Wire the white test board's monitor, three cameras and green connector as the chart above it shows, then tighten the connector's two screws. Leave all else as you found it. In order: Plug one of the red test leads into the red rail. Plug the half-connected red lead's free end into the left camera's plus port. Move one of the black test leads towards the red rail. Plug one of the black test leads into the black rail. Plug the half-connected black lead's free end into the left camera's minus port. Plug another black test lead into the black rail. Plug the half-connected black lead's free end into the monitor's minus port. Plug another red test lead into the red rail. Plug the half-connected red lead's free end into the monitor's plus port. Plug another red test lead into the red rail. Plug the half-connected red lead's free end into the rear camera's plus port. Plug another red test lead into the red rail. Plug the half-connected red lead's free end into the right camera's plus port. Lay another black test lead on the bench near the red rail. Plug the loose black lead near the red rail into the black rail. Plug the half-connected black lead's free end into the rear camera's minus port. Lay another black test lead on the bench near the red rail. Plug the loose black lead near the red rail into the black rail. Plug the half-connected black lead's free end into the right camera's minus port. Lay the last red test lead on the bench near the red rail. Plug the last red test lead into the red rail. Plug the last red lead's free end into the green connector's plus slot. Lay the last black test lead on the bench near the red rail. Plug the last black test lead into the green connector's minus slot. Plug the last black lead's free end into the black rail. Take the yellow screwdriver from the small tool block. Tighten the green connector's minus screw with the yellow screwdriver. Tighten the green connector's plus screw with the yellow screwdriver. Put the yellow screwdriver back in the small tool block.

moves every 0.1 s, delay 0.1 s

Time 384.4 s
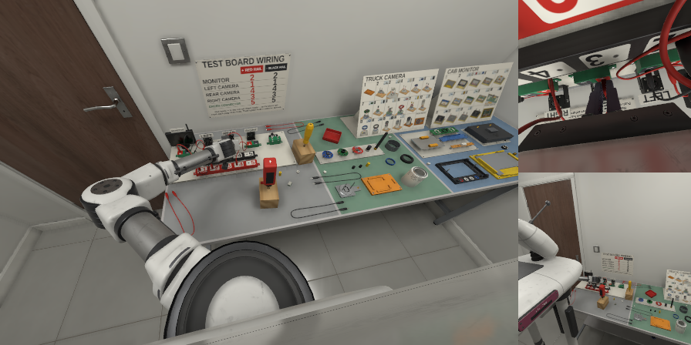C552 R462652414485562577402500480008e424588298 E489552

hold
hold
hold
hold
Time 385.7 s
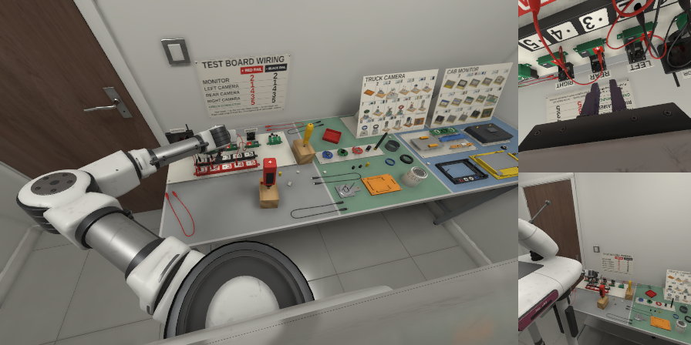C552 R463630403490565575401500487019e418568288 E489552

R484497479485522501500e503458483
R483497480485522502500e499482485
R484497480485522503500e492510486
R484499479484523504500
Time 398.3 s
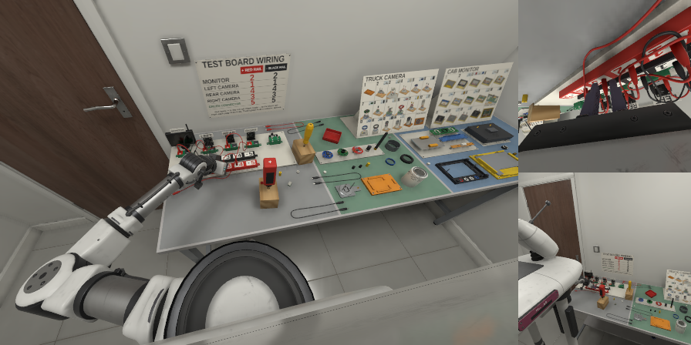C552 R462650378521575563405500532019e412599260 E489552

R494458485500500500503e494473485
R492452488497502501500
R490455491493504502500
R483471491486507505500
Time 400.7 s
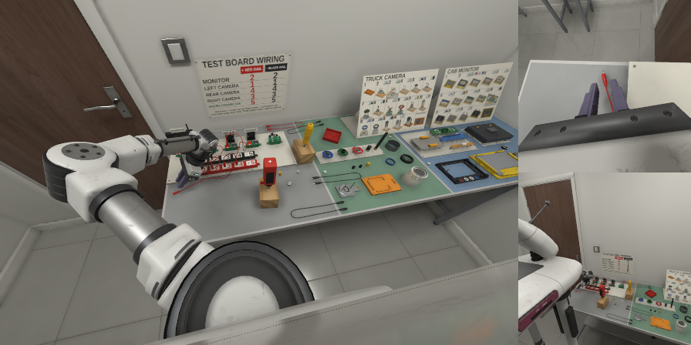C552 R420651353440573468453500588022e425563300 E489552

R500500500
R498502499
R491508494
R484515490500499500500
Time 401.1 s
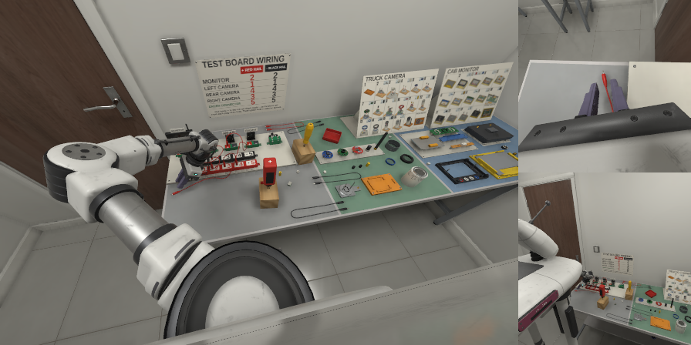C552 R420652353440573468453500588022e425564300 E489552

R485520491
R490520494500499500500
R496514497e500505501
R499508499
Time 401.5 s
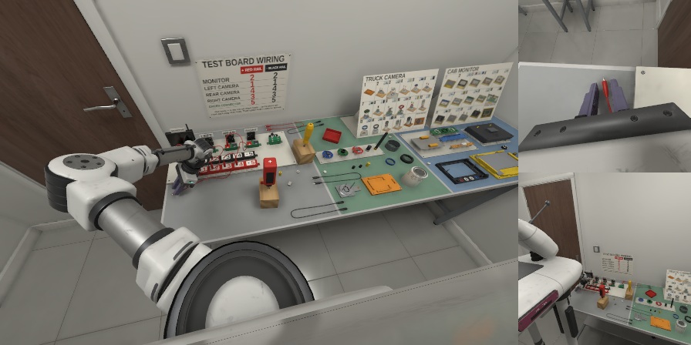C552 R414660349440573467452500588022e423568297 E489552

R500504500
R500504500
R500503500
hold
hold
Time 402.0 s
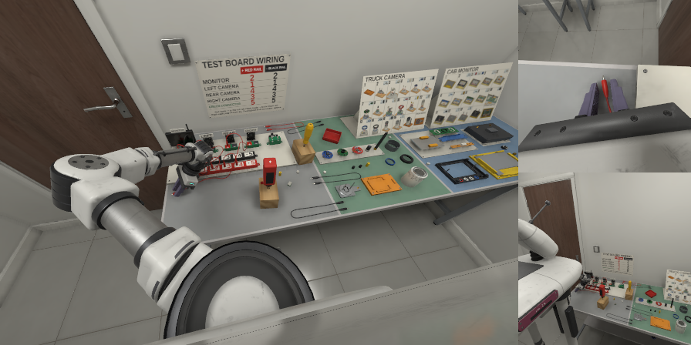C552 R414662349440573467452500588022e423569298 E489552

R500501500500500499478
R500500501
hold
R500500500
hold
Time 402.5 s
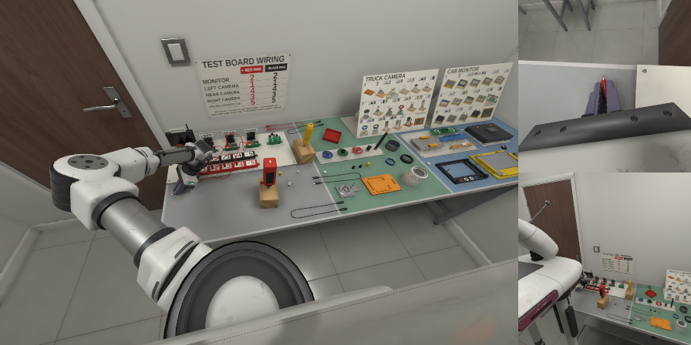C552 R414662349440573467452500588008e423569298 E489552

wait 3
R500488500
R500474500501499499500
R500460500503498495500
R502453502505497491500e494469479
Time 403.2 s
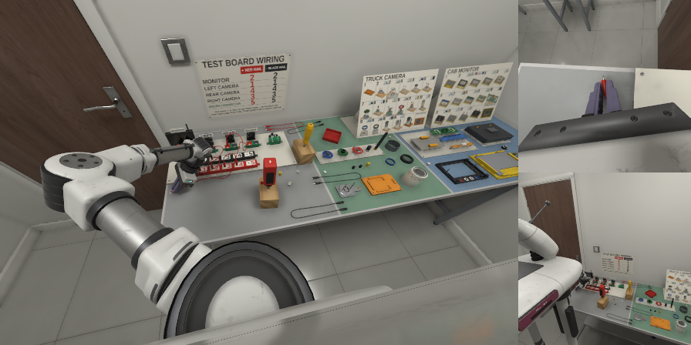C552 R414656349441574468452500587008e423566296 E489552

R514456513508495486500
R528465526511493482500
R537476535512492480500
R541485539513493481500e501507505
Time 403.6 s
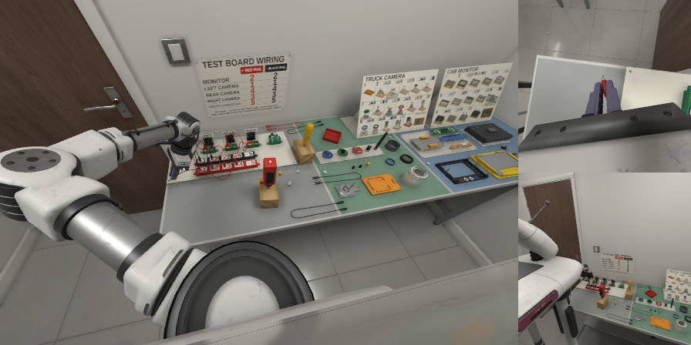C552 R420638355459587474446500584008e420556289 E489552

R543489541514493482500e503509510
R544489541515493482500e502512509
R545490541515493482500e502514509
R544491541515493482500e502516509
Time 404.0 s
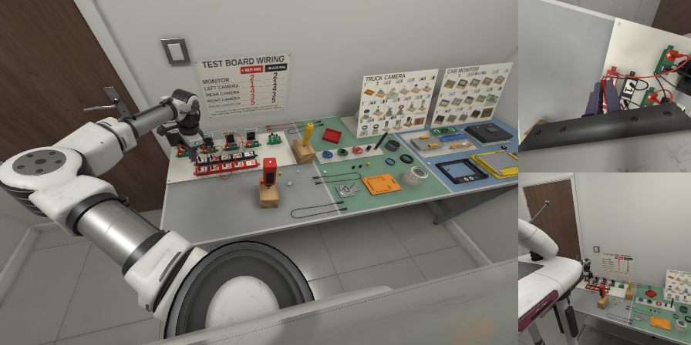C552 R439631372488599490437500578008e421560292 E489552

R545495542516493482500e502519509
R545498542517493483500e502521508
R546501542517493484500e503525509
R546504542518493484500e504527510
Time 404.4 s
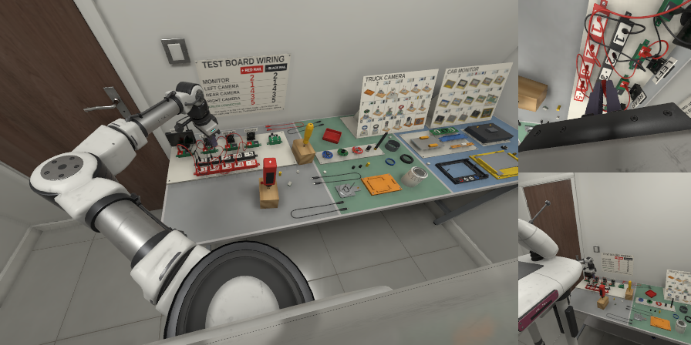C552 R458628390514598514429500570008e423568297 E489552

R545505542518493484500e504527509
R545505542519493485500
R544507541520493486500
R541513536519493486500e509534508
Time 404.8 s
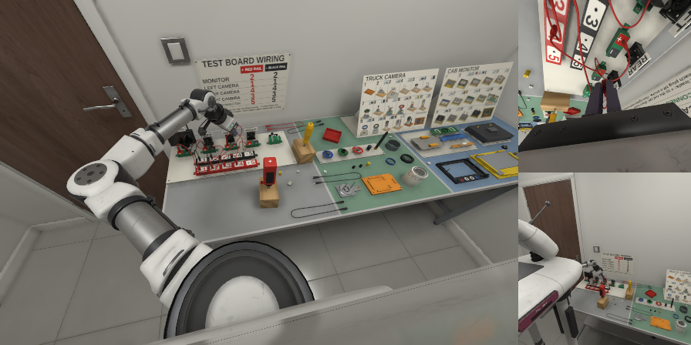C552 R480629411534583544421500561008e426583302 E489552

R526526522514495489500e505532500
R511536508509497494500
R503535501505499498500
R501527499
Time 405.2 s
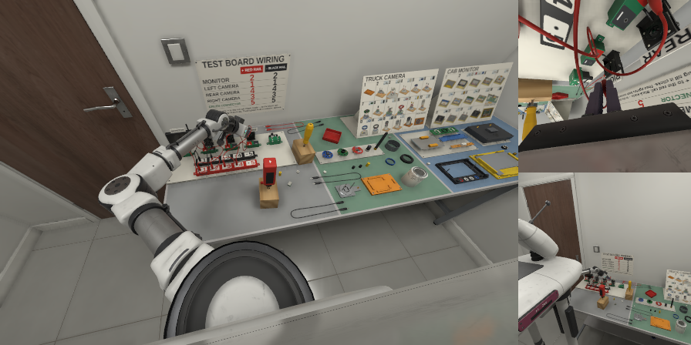C552 R489640419540570559417500556008e428593302 E489552

R500515499500500500500
hold
hold
hold
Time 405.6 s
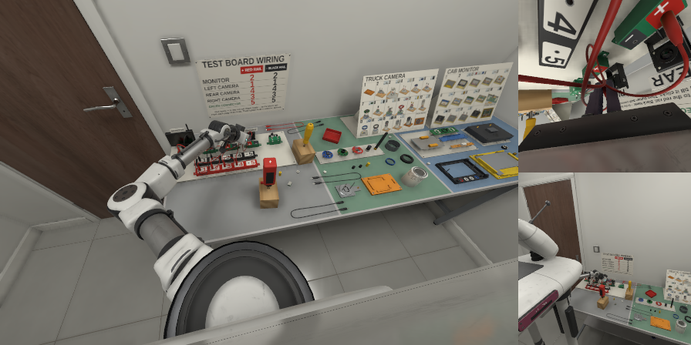C552 R489647419541568561417500556008e429598302 E489552

R501504500
R501507500
R501507500
R500506500
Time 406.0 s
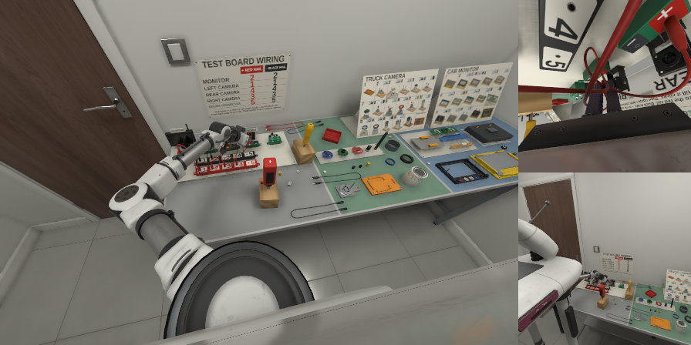C552 R489649419541569560417500556008e429599302 E489552

R500505500
R500504500e500499501
R500503500
hold
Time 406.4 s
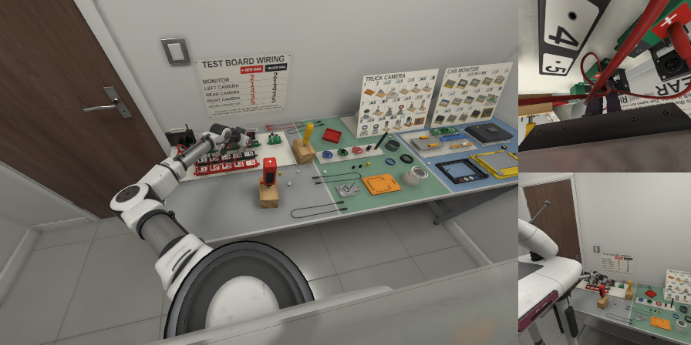C552 R489650419541568561417500556008e429599302 E489552

hold
R500504500
R500505500
R500506501
R500508501
R500508501
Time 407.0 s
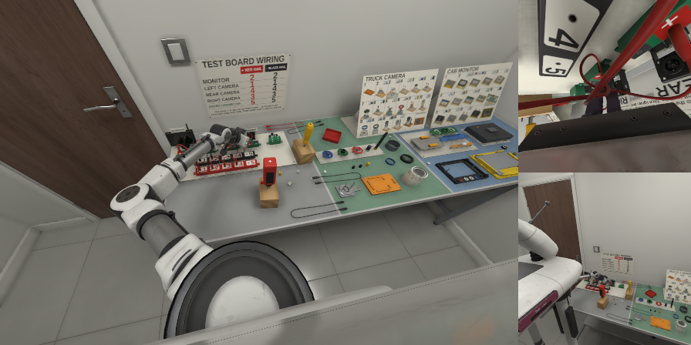C552 R489651420541568561417500556008e429600302 E489552

R500509500
R500510500
R500511501
hold
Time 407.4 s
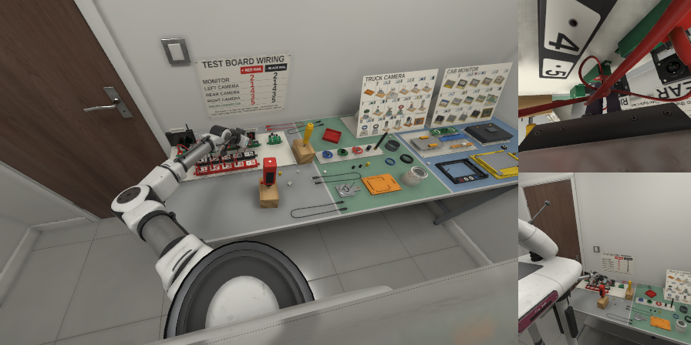C552 R489651420541567561417500556008e429601302 E489552

hold
hold
R500502500
R500498500
R500497500
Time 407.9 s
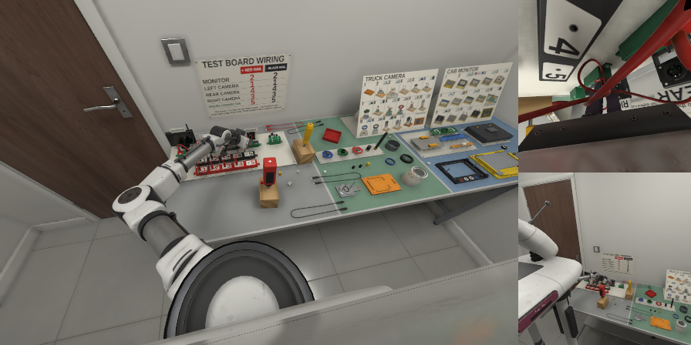C552 R489652419541568561417500556008e429601302 E489552

hold
hold
R500498500501500500511
R500499500
hold
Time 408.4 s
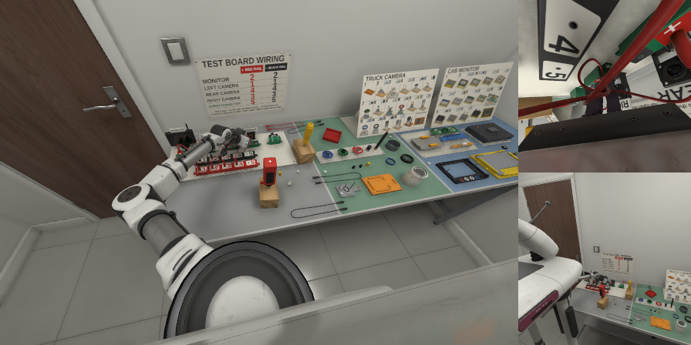C552 R489652419540569560417500556008e429600302 E489552

hold
hold
hold
hold
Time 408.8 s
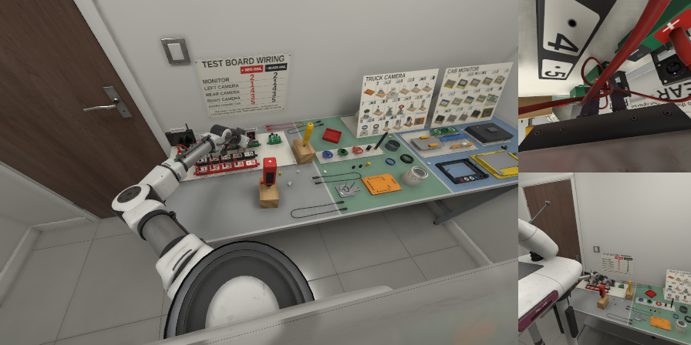C552 R489652419540568561417500556019e429601302 E489552

hold
hold
R496491494
R491480488e488487488
R489466485e485480486
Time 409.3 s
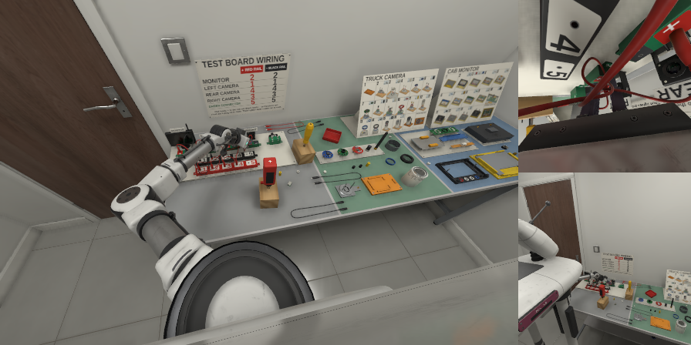C552 R489650418540569561417500556019e428600301 E489552

R490456486500499500507e486476488
R493451491497496501500e490467495
R496453496494492503500e497459505
R500466498490486505500
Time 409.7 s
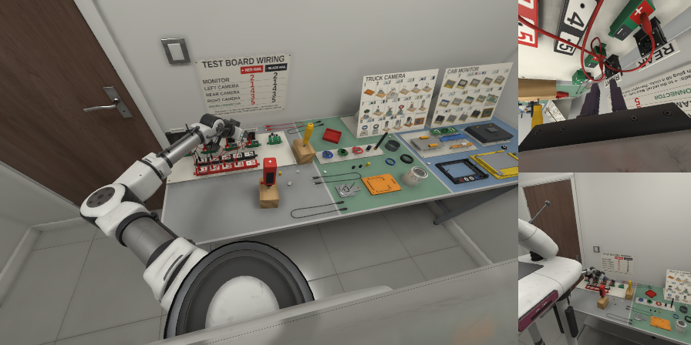C552 R484633413538570561415500553019e423589296 E489552

R502481497486481506500
R510489491484478506500
R519492481483478505500e521463524
R530494470483478504500e523467523
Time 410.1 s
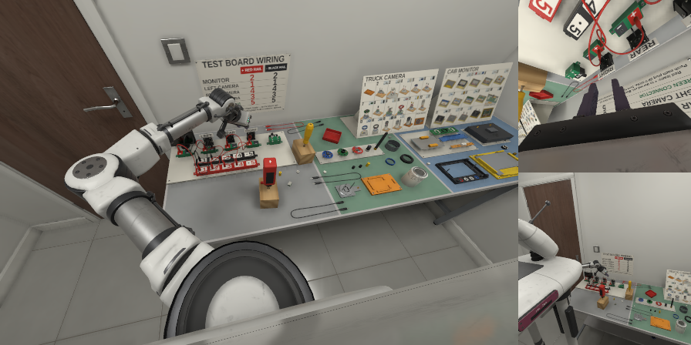C552 R486622410517583553404501529026e427572303 E489552

R538496463483478503500e525474523
R542498460482478501500e527480523
R542498459482479499500e527485522
R542498458483479497500e525492520
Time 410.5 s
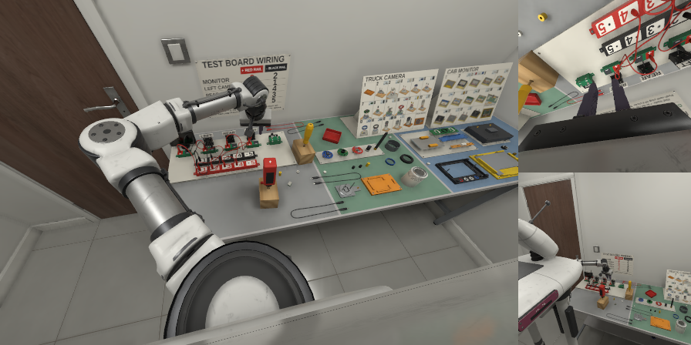C552 R502620395499594533400500496026e438560313 E489552

R541498457484480496500e521495516
R537500453486483496500e514497510
R532502449489487496500e506499504
R525504446493492497500e498498498
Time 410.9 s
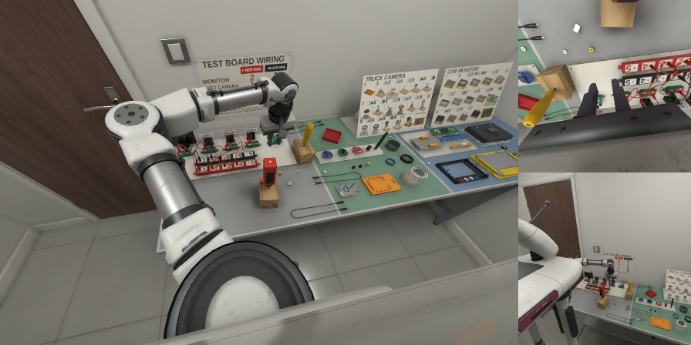C552 R519619376497599510405500467026e446557320 E489552

R519505444496496498500
R516506443497497498500
R515507442e494499495
R514507442498499499500e497496497
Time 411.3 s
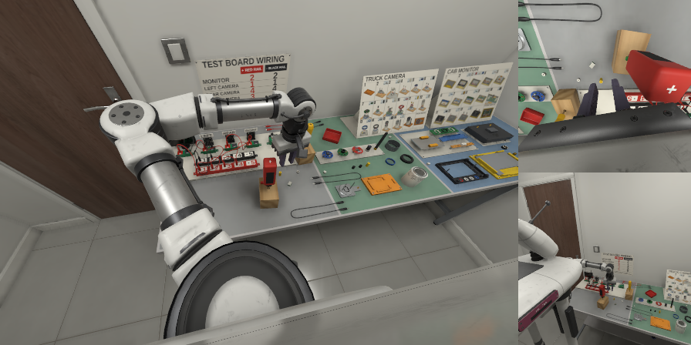C552 R528621352498600503409500459026e444556318 E489552

R514509444498499499500e500498500
R512520452498499498500e504507504
R509533463498499498500e505514507
R506542479e506519509
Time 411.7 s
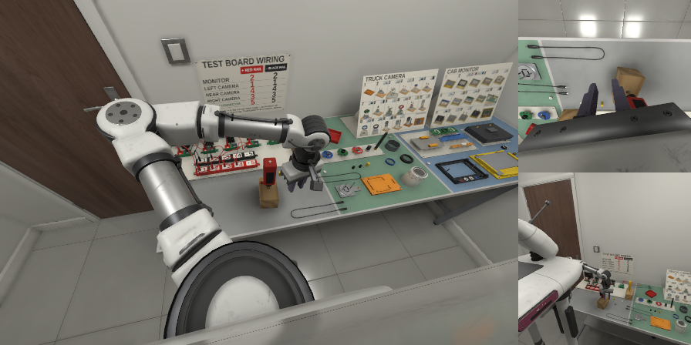C552 R533627329499600502410500457026e445556319 E489552

R503545492e505522509
R501537498
R500525500
R500513500
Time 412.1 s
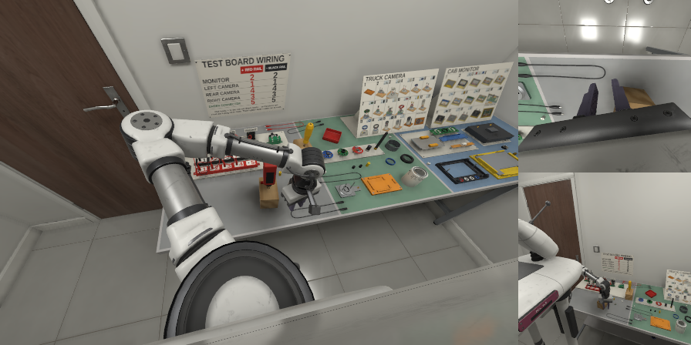C552 R534645324500600500410500456026e447564322 E489552

hold
hold
hold
R500508500
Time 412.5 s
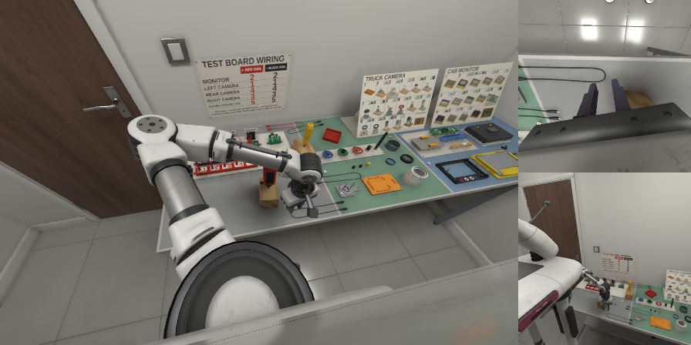C552 R535648324500600500410500456026e447566323 E489552

R500517500
R500523500
R500525500e505512504
R500522500
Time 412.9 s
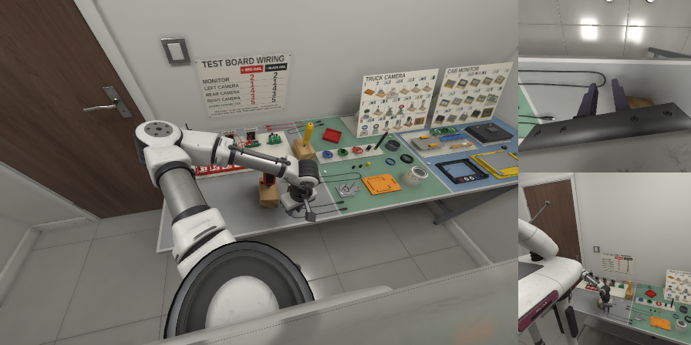C552 R535656324500600500410500456026e448570324 E489552

R500516499
R500510499
R500506500
R500504500
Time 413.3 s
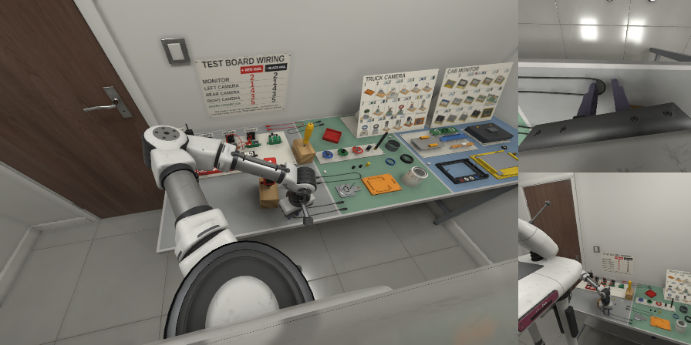C552 R535662324500600501410500456026e449574325 E489552

R500504500
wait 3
R500501500
R500502500
hold
hold
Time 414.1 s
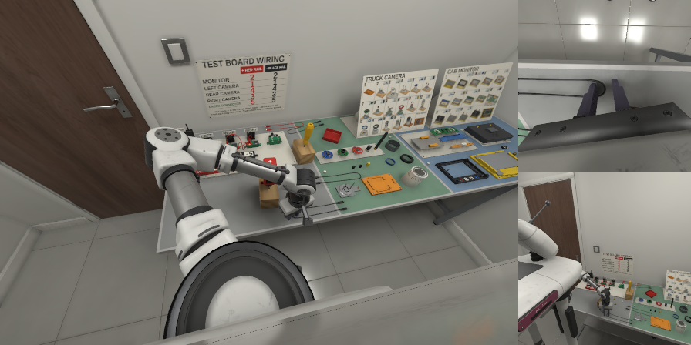C552 R535664324500600501410500456026e449575325 E489552

R500502500500500500474
R500501500
hold
hold
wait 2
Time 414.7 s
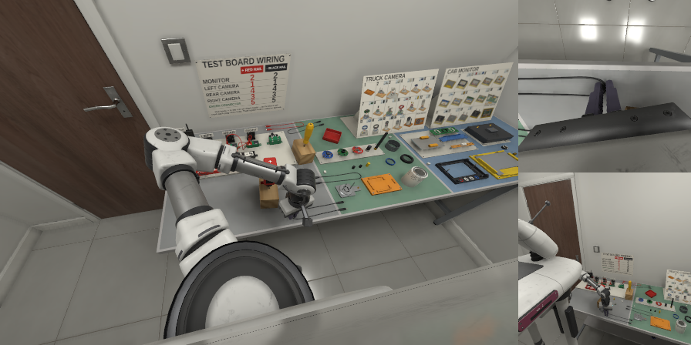C552 R534664324500600500410500456002e449575325 E489552

hold
hold
R501489501
R502475501e498483498
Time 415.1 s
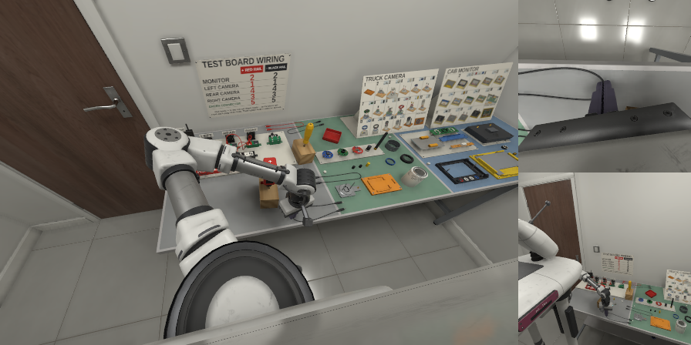C552 R534664324500600500410500456001e449575325 E489552

R504464501e499477498
R507459502e503476499
R512454503501500501500e508475502
R516451504502500501500e511474503
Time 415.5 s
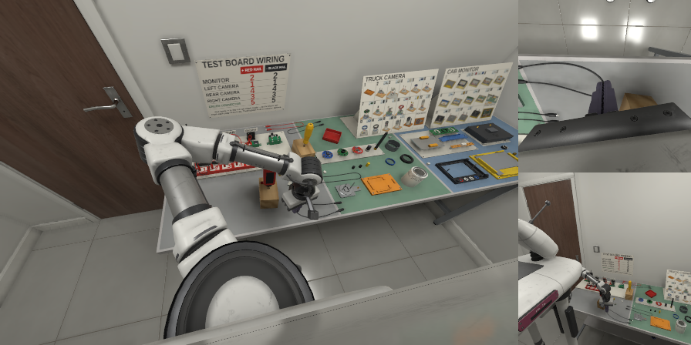C552 R536649324500600501410500456001e449567324 E489552

R517450504502500500500e513474502
R516450504502500500500e514475501
R514448505502500501500e512473499
R510447505503500501500e509473496
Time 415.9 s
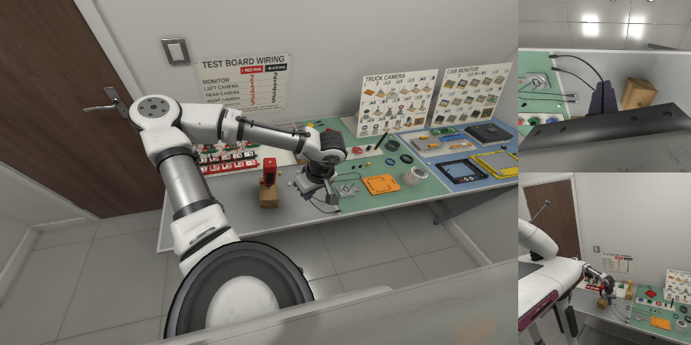C552 R544625326499600504410501457001e456552325 E489552

R505446504503500501500e504484497
R500447503503500501500e500493498
R494448502504500501500
R486450501504500501500
